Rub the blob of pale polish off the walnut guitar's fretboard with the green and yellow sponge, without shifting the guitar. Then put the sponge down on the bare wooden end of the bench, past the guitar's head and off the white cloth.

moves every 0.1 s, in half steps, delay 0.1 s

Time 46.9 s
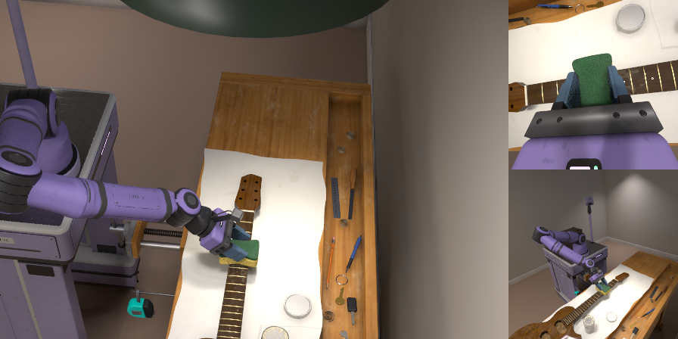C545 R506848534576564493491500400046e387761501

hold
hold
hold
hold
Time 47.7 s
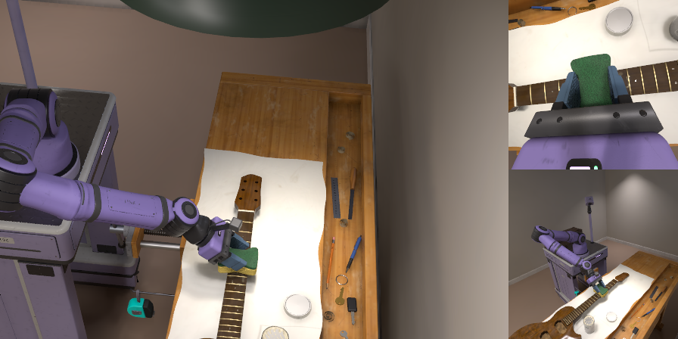C545 R505848523576564494492500400046e384759501

R496498486
R505498568
R511498612
R508498602e533522495
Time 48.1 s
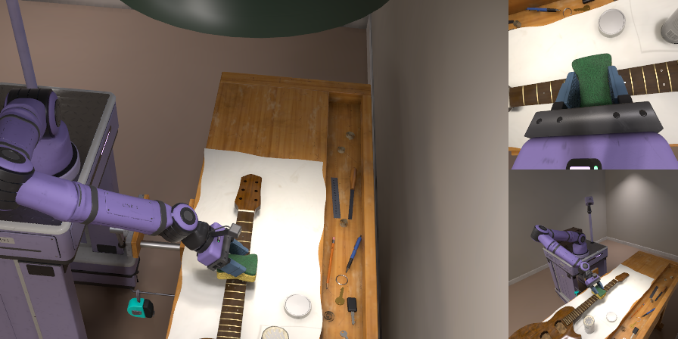C545 R506848524576564494491500400046e383758501

R499498522
R493498442
R489498397
R491498405
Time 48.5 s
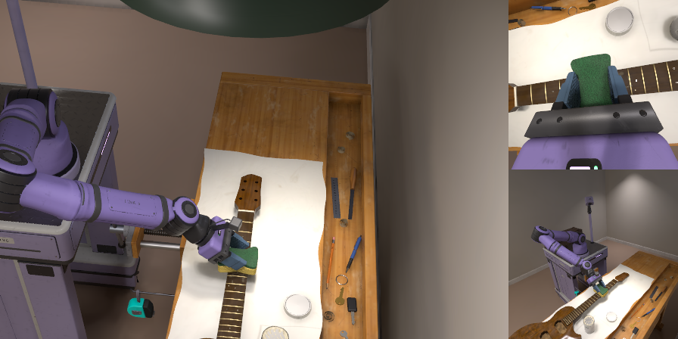C545 R505848523576564494491500400046e384760501

R496498482
R504498569
R508498611
R506498603e533522495
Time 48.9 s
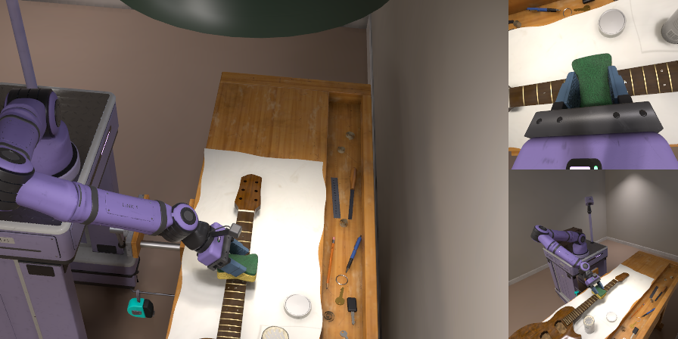C545 R506848524576564494491500400046e383759501

R502498537
R496498462
R491498425
R490498417
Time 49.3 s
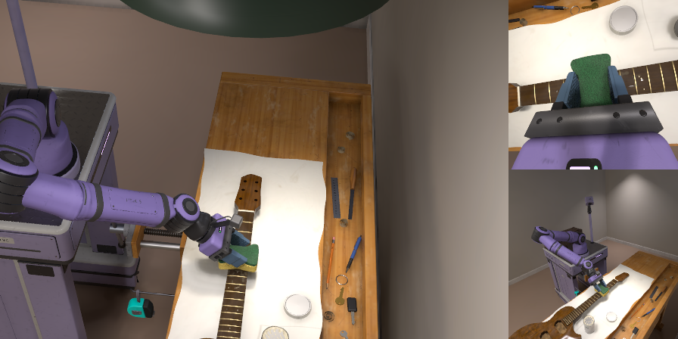C545 R506848526576564494491500400046e385760500

R490498417
R491498429
R497498495
R503498563
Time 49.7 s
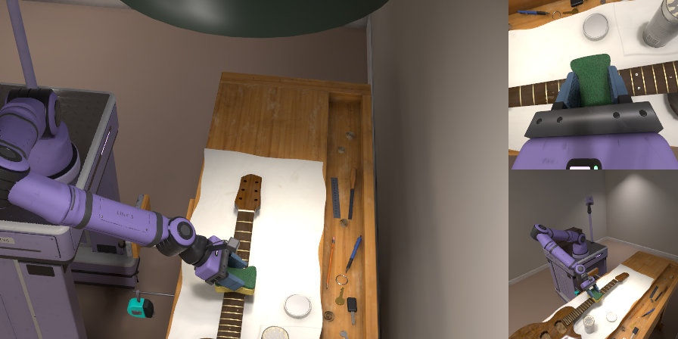C545 R505848511576564494492500400046e381757501

R506498599
R509498604
R509498604e535522495
R507498591e534522497
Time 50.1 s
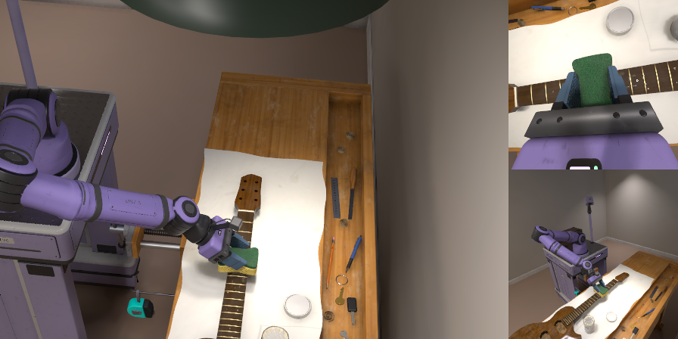C545 R506848529576564493491500400046e385760501

R499498522
R492498446
R488498408
R490498403
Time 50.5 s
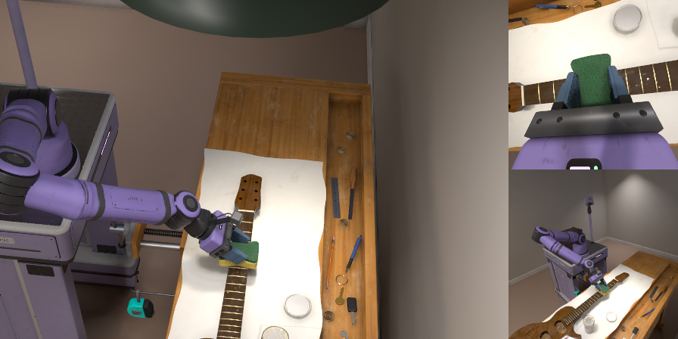C545 R506848528576564493491500400046e386761500

R487498402
R489498415
R497498488
R504498565
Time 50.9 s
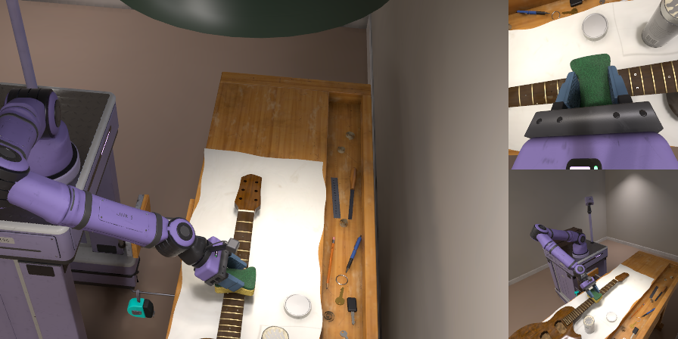C545 R504848510576564494491500400046e381757501

R509498604
R510498610e530524493
R509498613e538524496
R506498599e539520497
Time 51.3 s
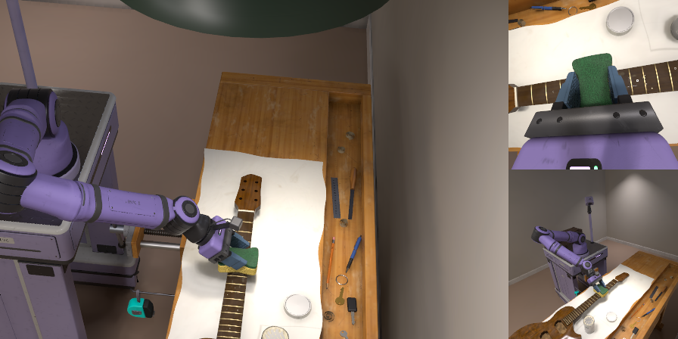C545 R506848529576564493491500400046e385760500

R500496524e508506498
R493498443
R487498402
R488498395
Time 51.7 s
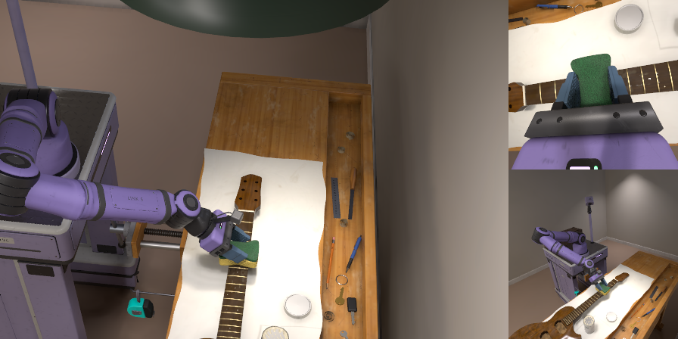C545 R506848528576564493491500400046e386761500

R489498397
R489498410
R495498485
R504498569
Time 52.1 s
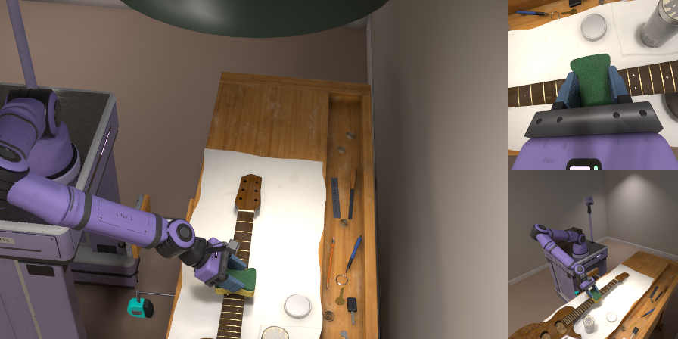C545 R504848509576564494491500400046e381757501

R509498608
R510498615
R510498617e540524497
R508498602e540524497
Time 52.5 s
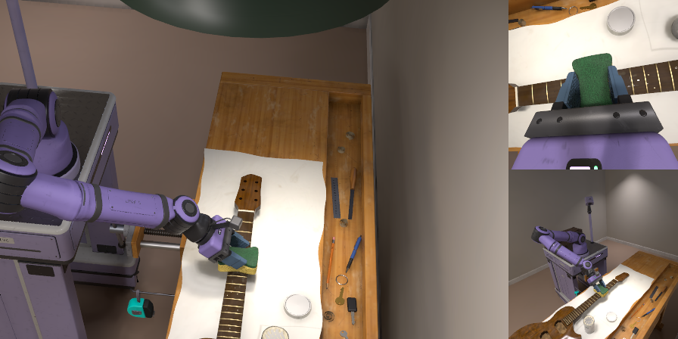C545 R506848530576564493491500400046e385760500

R500498524
R492498440
R487498398
R489498392
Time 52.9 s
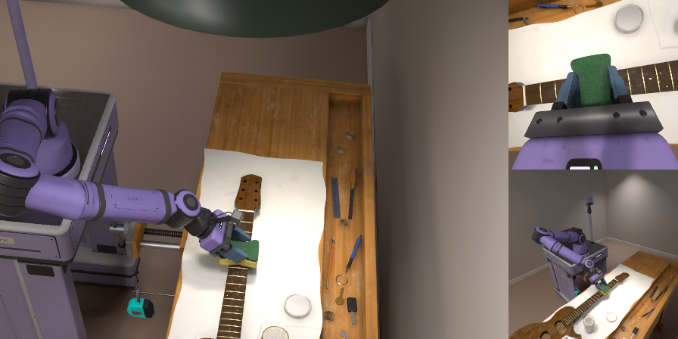C545 R506848529576564493491500400046e386761500

R487498387
R487498402
R495498485
R504498571
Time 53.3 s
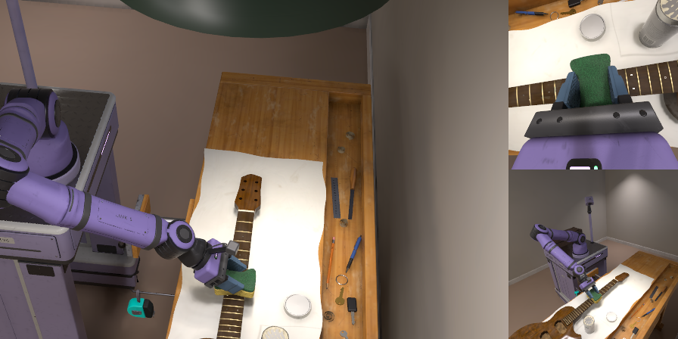C545 R504848508576564494491500400046e381757501

R511498612
R509498619e530528493
R509498624e541528494
R510494621e551520500
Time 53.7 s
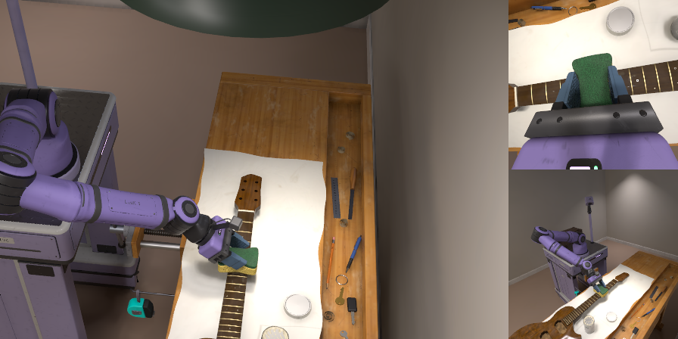C545 R506848530576564493491500400046e384761500

R510476606500500500500e549498510
R507460590500504500500
R503462578501508497500
R505472573500510496500
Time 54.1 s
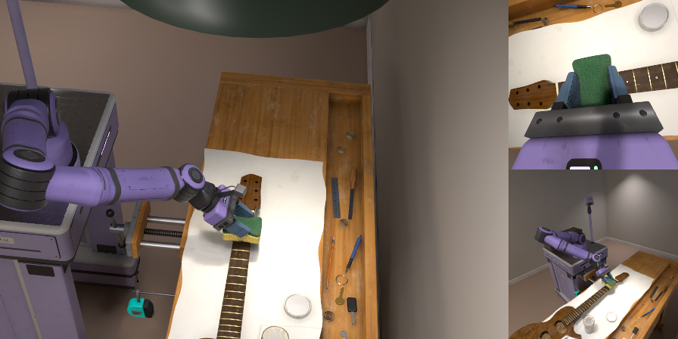C545 R508843550576564491489500401045e394760502

R505484553499510498500
R501490535500506500500
R499494516
R499496507499502498500
